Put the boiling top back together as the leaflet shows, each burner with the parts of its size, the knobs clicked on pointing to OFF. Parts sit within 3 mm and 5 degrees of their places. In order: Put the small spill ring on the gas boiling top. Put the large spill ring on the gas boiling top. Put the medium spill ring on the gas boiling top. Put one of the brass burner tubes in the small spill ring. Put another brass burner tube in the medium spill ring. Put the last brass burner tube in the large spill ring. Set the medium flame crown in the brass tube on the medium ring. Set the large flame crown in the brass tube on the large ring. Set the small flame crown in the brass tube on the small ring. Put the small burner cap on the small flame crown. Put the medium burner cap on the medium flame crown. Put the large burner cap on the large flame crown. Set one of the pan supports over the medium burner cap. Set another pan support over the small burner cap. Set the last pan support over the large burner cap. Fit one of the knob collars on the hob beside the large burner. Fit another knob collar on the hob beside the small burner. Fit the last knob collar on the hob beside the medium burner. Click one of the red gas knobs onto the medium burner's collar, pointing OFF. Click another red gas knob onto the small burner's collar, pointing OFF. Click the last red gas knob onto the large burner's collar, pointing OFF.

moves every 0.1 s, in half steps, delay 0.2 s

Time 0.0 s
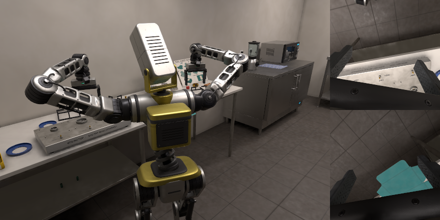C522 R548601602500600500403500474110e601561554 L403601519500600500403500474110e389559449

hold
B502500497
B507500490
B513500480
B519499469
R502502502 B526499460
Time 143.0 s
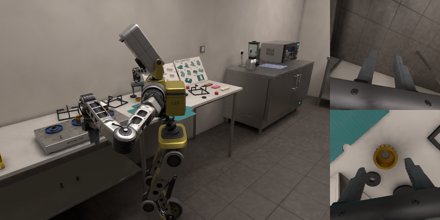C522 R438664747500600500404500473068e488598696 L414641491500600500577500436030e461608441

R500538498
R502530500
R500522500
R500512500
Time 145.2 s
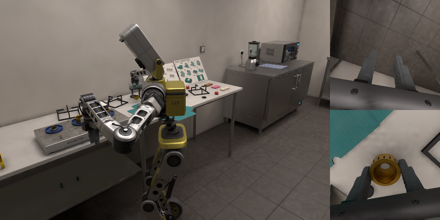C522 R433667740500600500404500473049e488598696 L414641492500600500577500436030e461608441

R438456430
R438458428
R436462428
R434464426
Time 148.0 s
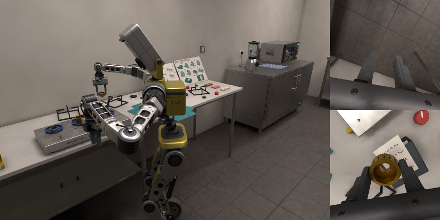C522 R375638674500600500405500468049e447597686 L418641488500600500580500440030e465609439

R498498496 B500500564
B500500569
B500500573
B500500575
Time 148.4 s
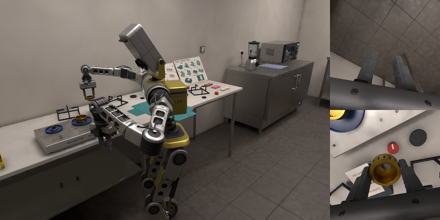C522 R355638646500600500414500449049e421597672 L436641473500600500591500458030e494608435

L502500498 B500500575
B500500572
L500500500 B500500568
B500500562
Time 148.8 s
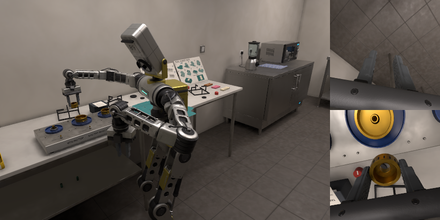C522 R342638615500600500426500433049e404597657 L457641462500600500597500477030e517608437

B500500554
B500500544
R500500502 B500500534
R500500504 L498500500 B500500522
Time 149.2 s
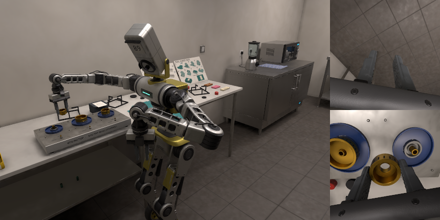C522 R335638584500600500441500419049e386597633 L478641456500600500600500497030e546608445

B500500510
R500500504 L498500502
hold
hold
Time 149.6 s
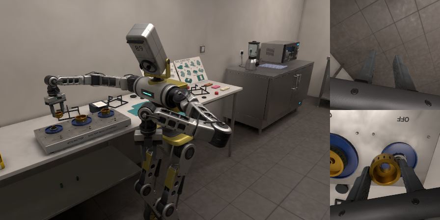C522 R334638577500600500444500417049e383597629 L482641455500600500600500501030e550608447

hold
R480508502
R460518502
R452526502
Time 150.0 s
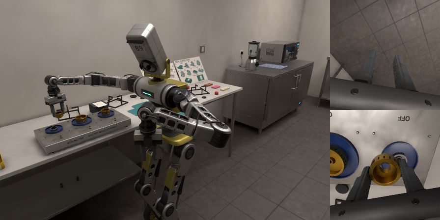C522 R334639578500600500444500417049e383597629 L482641455500600500600500501030e550609447

R452528502
R466526502
R480522502
R492512502
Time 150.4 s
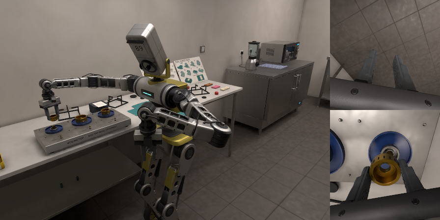C522 R323645578500600500444500417049e381598621 L482641455500600500600500501030e550609446

hold
hold
hold
hold
R500498498
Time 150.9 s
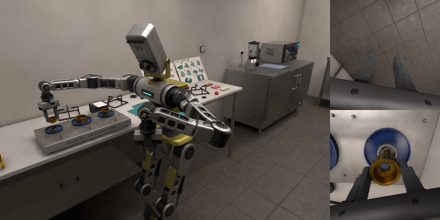C522 R322647578500600500444500417049e380599621 L482641455500600500600500501030e550609446

R500496498
hold
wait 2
R500514494
R502526488
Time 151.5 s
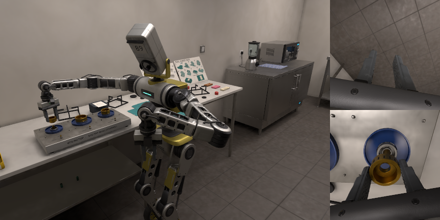C522 R322647578500600500444500417049e380599620 L482641455500600500600500501030e550609446

R502528490
R500522496
R500518500
R500518500
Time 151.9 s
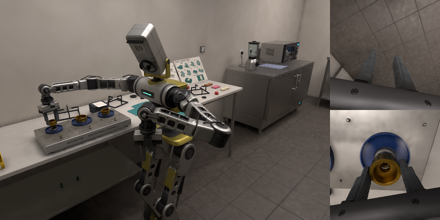C522 R322652576500600500444500417049e380600619 L482641455500600500600500501030e550609446

R500518500
R500516500
R500516500
R500514500
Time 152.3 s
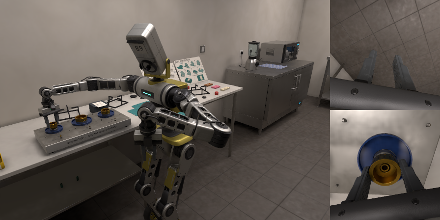C522 R322656576500600500444500417049e380602619 L482641455500600500600500501030e550609446

R500508500
hold
hold
R500502500500500500515
hold
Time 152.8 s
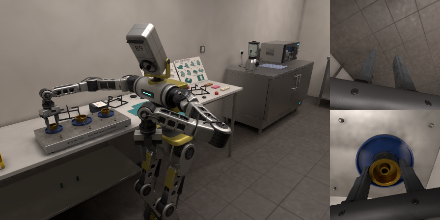C522 R322658576500600500444500417049e380603619 L482641455500600500600500501030e550609447

hold
hold
R500490500
R500472500
